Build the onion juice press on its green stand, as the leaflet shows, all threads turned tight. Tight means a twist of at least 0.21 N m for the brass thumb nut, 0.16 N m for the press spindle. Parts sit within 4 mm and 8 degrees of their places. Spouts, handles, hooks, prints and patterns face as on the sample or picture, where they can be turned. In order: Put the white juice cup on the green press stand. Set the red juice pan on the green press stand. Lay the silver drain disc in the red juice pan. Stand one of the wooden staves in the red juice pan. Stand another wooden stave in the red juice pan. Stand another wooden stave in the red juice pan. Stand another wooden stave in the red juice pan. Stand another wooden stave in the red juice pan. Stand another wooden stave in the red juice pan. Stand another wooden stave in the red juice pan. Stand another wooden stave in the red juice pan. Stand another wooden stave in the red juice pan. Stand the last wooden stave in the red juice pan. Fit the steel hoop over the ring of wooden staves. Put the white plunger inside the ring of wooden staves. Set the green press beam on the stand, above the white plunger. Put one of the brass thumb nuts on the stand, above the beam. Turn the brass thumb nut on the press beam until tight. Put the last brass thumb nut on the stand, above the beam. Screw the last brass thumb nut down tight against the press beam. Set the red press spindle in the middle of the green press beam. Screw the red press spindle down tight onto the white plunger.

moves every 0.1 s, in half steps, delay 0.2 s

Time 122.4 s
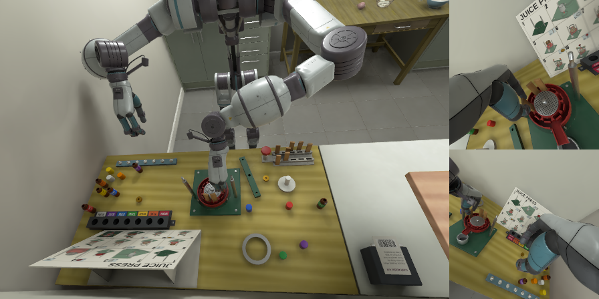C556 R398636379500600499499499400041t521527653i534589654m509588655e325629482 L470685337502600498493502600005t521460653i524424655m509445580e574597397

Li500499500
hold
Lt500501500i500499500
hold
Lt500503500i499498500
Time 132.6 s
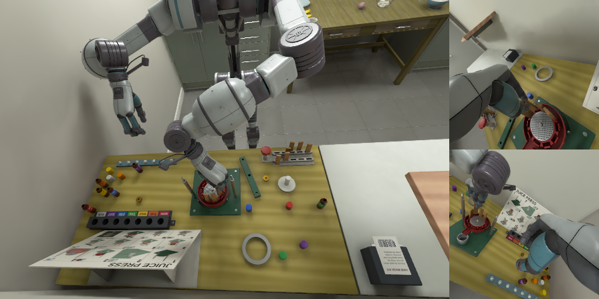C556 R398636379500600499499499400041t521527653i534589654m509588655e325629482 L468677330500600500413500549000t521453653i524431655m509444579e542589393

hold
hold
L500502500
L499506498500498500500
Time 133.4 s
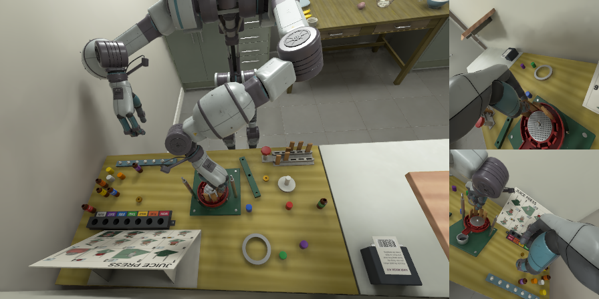C556 R398636379500600499499499400041t521527653i534589654m509588655e325629482 L468680330500600500412500547000t521453653i524431655m509444579e541591392

L500510500
L500512500
L500512500
L500512500
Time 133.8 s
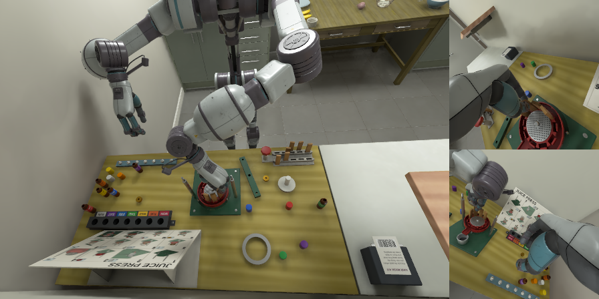C556 R398636379500600499499499400041t521527653i534589654m509588655e325629482 L468682330500600500412500547000t521453653i524431655m509444579e541593392

L500510500
L500510500
L500510500
hold
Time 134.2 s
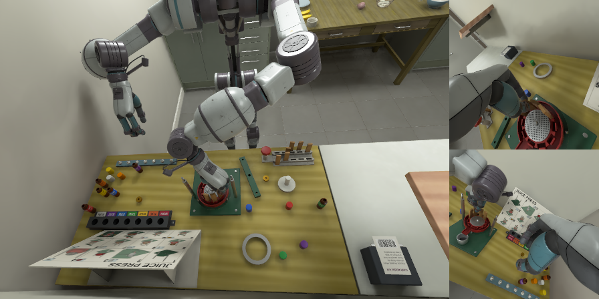C556 R398636379500600499499499400041t521527653i534589654m509588655e325629482 L468684330500600500412500547000t521453653i524431655m509444579e541594392

L500498500
L500492500
hold
hold
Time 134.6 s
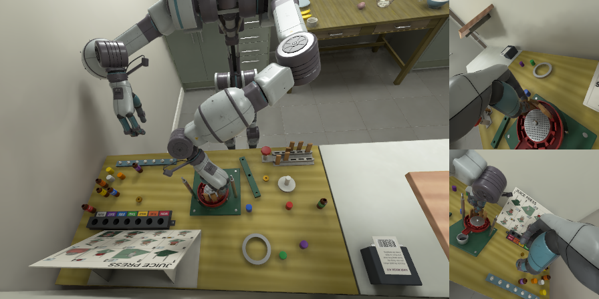C556 R398636379500600499499499400041t521527653i534589654m509588655e325629482 L468684330500600500412500547000t521453653i524431655m509444579e541594392

hold
hold
L500486500
L500480500
hold
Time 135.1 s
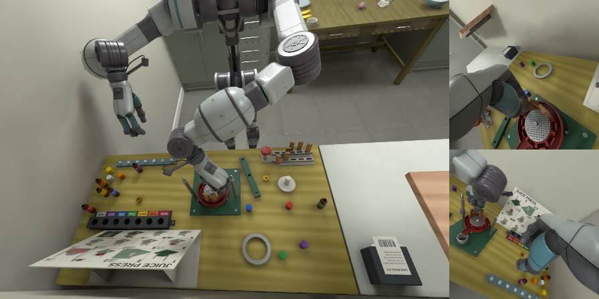C556 R398636379500600499499499400041t521527653i534589654m509588655e325629482 L468684330500600500412500547000t521453653i524431655m509444579e541594392

hold
L500500500
hold
hold
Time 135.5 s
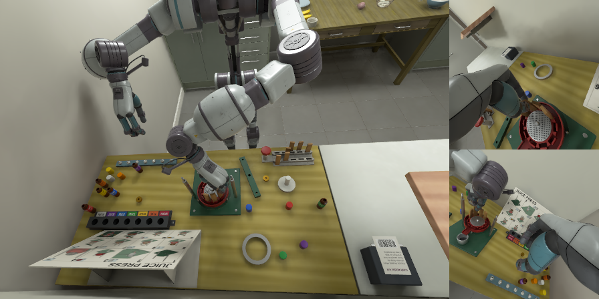C556 R398636379500600499499499400041t521527653i534589654m509588655e325629482 L468681330500600500412500547000t521453653i524431655m509444579e541593392

hold
L500502500
hold
hold
hold
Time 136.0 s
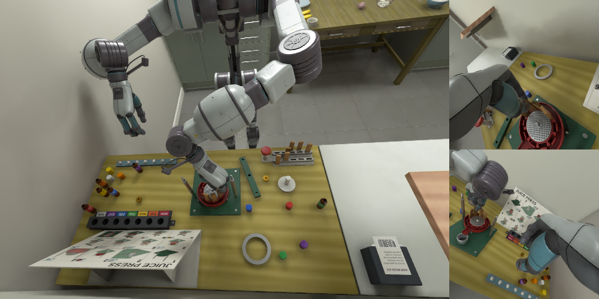C556 R398636379500600499499499400041t521527653i534589654m509588655e325629482 L468681330500600500412500547000t521453653i524431655m509444579e541593392

hold
L500496500500498500500
L500492500
L501494498502498501500
hold
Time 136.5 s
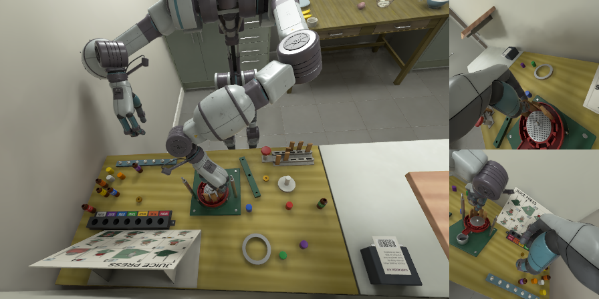C556 R398636379500600499499499400041t521527653i534589654m509588655e325629482 L468680330500600500411500546000t521453653i524431655m509444579e541593392

L500506500500498500500
L500510500
L500512500
L500512500
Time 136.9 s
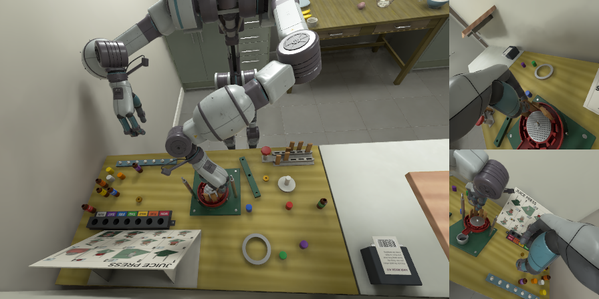C556 R398636379500600499499499400041t521527653i534589654m509588655e325629482 L468681330500600500411500545000t521453653i524431655m509444579e541593392

L500512500
L500512500
L500510500
L500510500
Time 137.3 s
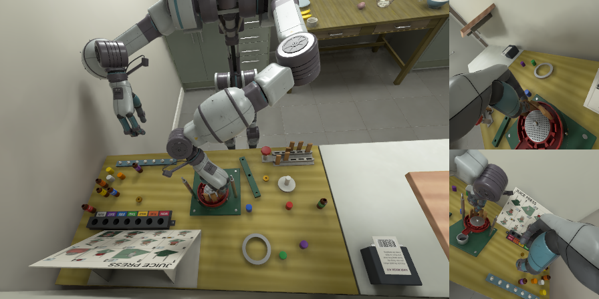C556 R398636379500600499499499400041t521527653i534589654m509588655e325629482 L468684330500600500411500545000t521453653i524431655m509444579e541595392

hold
hold
hold
hold
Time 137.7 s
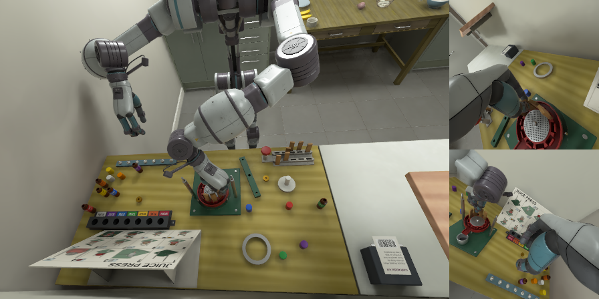C556 R398636379500600499499499400041t521527653i534589654m509588655e325629482 L468685330500600500411500545000t521453653i524431655m509444579e540596393

R500486500498500499500 L500500500
hold
hold
R500502500
R499490502498500501500
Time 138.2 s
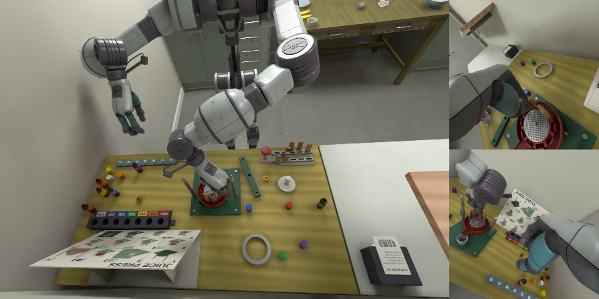C556 R398635379500600498499498400041t521527653i534589654m509588655e325628482 L468685330500600500411500545000t521453653i524431655m509444579e540596392

hold
hold
hold
hold
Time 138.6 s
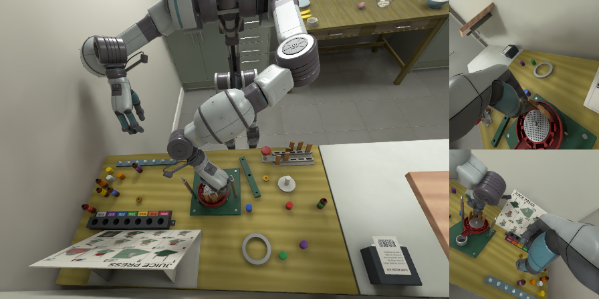C556 R398633380499600497499497400041t521527653i534589654m509588655e324628482 L468685330500600500411500545000t521453653i524431655m509444579e541596393

Lt502490497i502510497m500500499
Lt501496499i501504499
Lt500501500i500500499m500500501
Li499500500m500500501
Lt500501500i500499500
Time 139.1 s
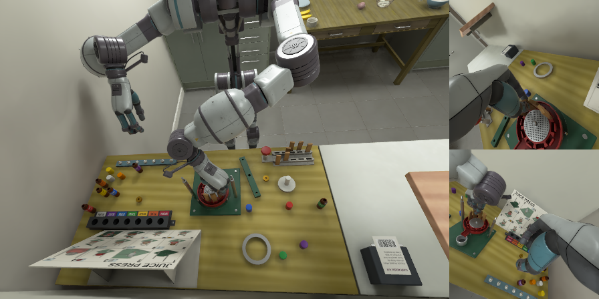C556 R398633380499600497499497400041t521527653i534589654m509588655e324628482 L468685330500600500411500545000t521454653i525430655m509444579e541596393

Li500499500
Lt500502500i500498500
Lt500504500i499496500
Lt500503500i499497500
Lm500499504
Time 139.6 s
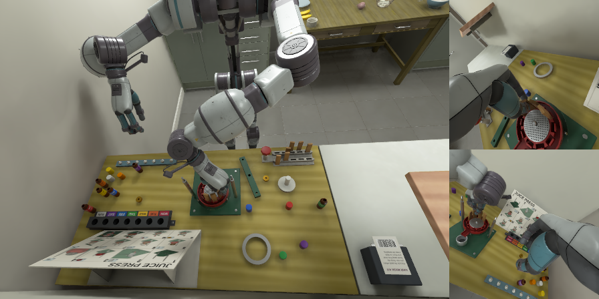C556 R398633380499600497499497400041t521527653i534589654m509588655e324628482 L468685330500600500411500545000t521456653i524428655m509444580e541596393

Lt500501500i500499500m500502508
Lm500501505
Lm500503506
Lm500501505
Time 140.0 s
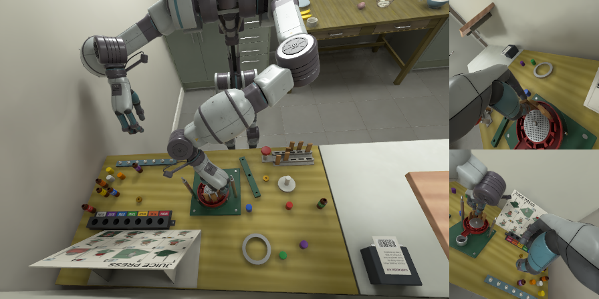C556 R398633380499600497499497400041t521527653i534589654m509588655e324628482 L468685330500600500411500545003t521459653i524425655m509446586e541596393

hold
Lm500499502
Lm500499502
L500496500m500499502
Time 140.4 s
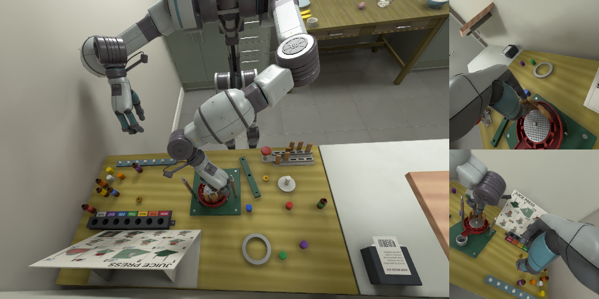C556 R398633380499600497499497400041t521527653i534589654m509588655e324628482 L468685330500600500411500545003t521459653i524425655m509447591e541596393

L501490498
L499482496
L499482496
L501486498
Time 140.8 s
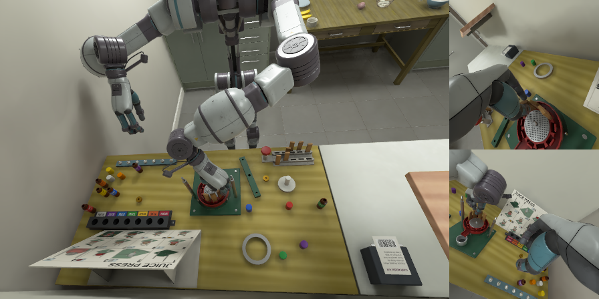C556 R398633380499600497499497400041t521527653i534589654m509588655e324628482 L468682329500600500411500545003t521459653i524425655m509446593e541595392

hold
L500500500
hold
hold
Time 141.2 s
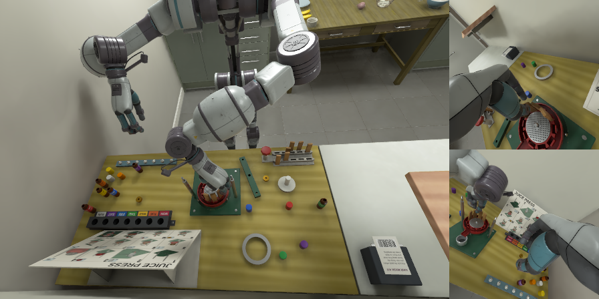C556 R398633380499600497499497400041t521527653i534589654m509588655e324628482 L468681329500600500411500545003t521459653i524425655m509446593e541594392

L499494502
L499482502i500499500
L499452502t500504500i499496500
L499418502t500508500i499493500e508450502
L510396507t501509500i499492500e520436504
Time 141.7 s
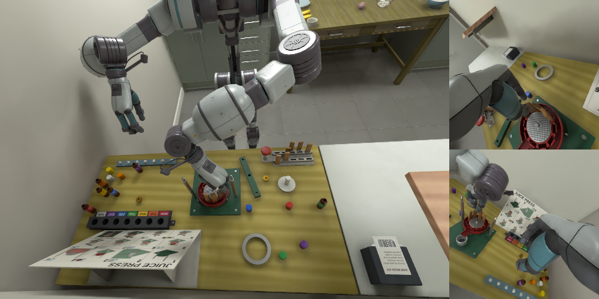C556 R398633379499600497499497400041t521527653i534589654m509588655e324628482 L468676329500600500411500545005t521460653i524423655m509446593e542592392

L523394520500498500500e536436507
L549434538502494499500t500503500e559458505
L574484552502492499500e581476508
L592530563502492501500e586476513
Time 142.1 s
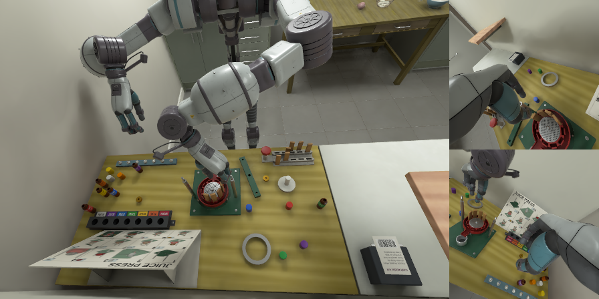C556 R397633380500600497499497400041t521527653i534589654m509588655e324628482 L475656335500600499410500543017t522469653i523416655m509446593e550579394

R503498497500500500500 L593546566500492500500e585482517
L590548567502490499500e583500517
R499502502 L590558569504490499500e585522517
L591554565502490499500e585522522
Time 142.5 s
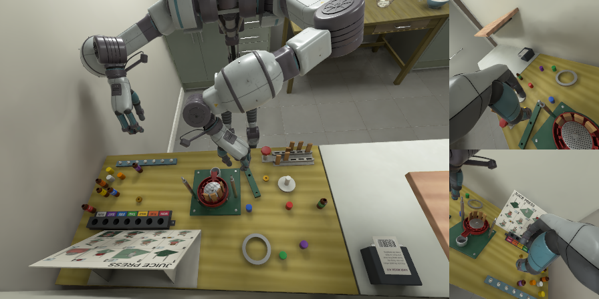C556 R398633379500600497499497400041t521527653i534589654m509588655e324628482 L492664347500600499407500538018t521469653i523416655m509446593e568576397

L591550565500490500500e582518525
L590556567502490499500e580524526
L590556567502492499500e579526528
L589548565502492499500e577522534
